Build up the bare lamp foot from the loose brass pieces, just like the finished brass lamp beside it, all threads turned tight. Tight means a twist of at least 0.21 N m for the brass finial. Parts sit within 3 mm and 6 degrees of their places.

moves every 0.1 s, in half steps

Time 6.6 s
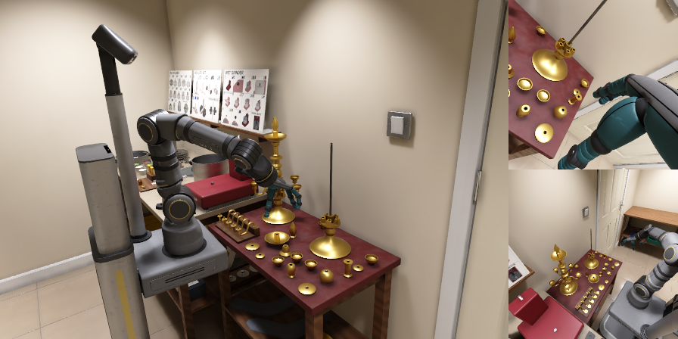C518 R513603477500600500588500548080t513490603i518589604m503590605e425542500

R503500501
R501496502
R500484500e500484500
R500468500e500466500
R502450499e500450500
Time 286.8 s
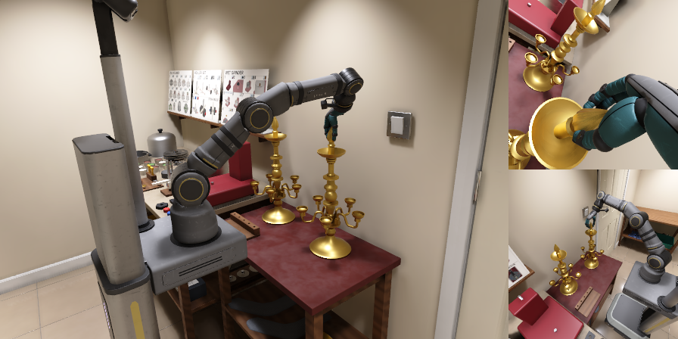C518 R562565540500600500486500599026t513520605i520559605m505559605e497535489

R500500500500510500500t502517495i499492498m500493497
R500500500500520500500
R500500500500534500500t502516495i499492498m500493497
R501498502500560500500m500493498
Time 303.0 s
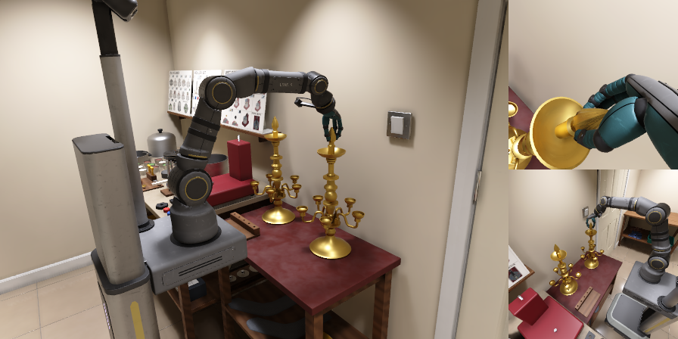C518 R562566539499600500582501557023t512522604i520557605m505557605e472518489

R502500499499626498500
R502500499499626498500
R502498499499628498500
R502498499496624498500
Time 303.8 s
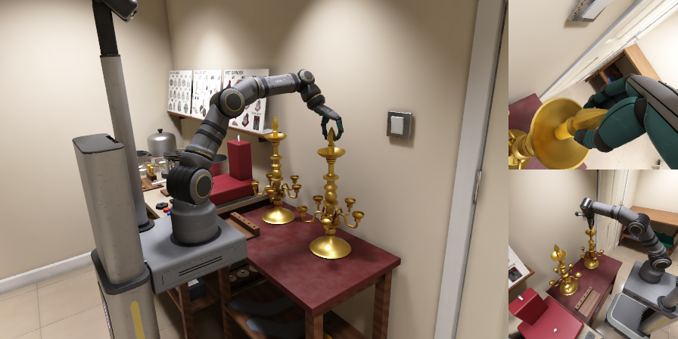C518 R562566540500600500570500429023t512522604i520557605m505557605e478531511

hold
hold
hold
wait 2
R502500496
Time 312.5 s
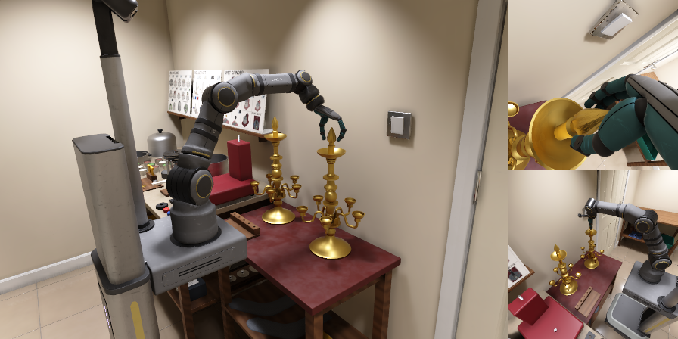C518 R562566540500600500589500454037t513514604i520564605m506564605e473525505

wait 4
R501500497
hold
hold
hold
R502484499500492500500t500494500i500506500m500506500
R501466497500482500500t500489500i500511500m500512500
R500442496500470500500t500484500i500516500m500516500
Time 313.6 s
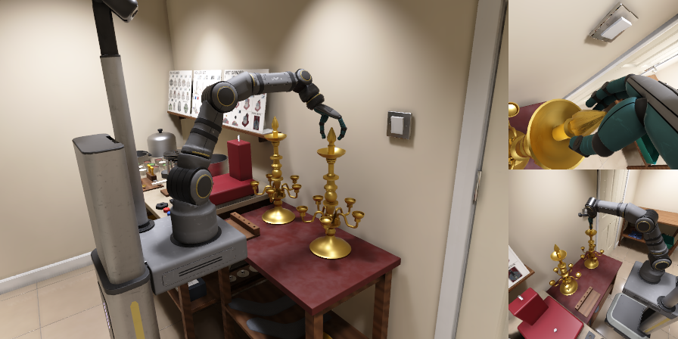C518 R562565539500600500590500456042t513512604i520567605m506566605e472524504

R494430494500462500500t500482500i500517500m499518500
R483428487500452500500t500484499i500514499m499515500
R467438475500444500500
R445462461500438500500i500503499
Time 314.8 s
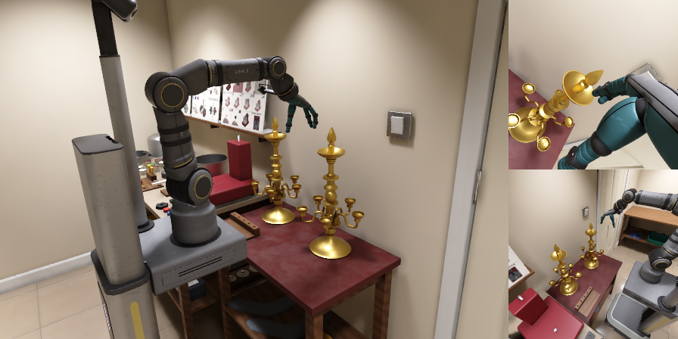C518 R532552519501600500585499553080t513489603i520589604m505589605e445515464

hold
hold
hold
hold
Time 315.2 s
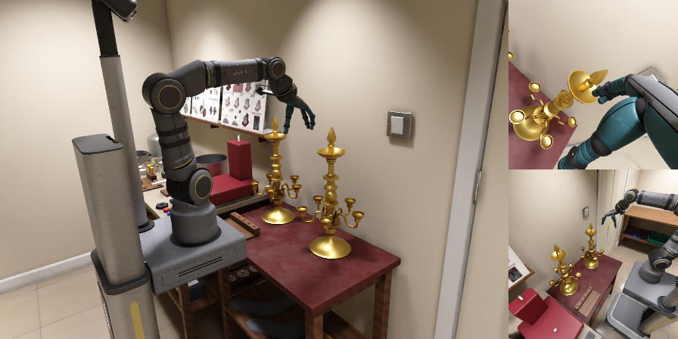C518 R531553518500600500583500556080t513489603i520589604m505589605e444515462

hold
hold
hold
hold
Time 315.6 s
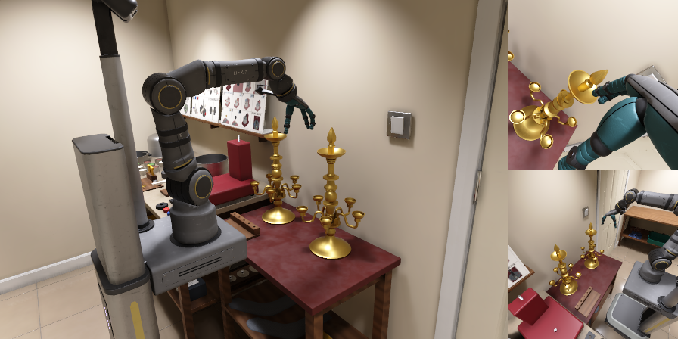C518 R531553518500600500583500556080t513489603i520589604m505589605e444515462

hold
hold
hold
hold
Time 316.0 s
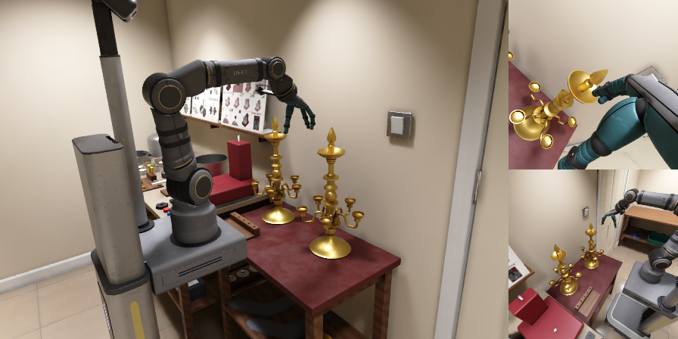C518 R531553518500600500583500556080t513489603i520589604m505589605e444515462

done
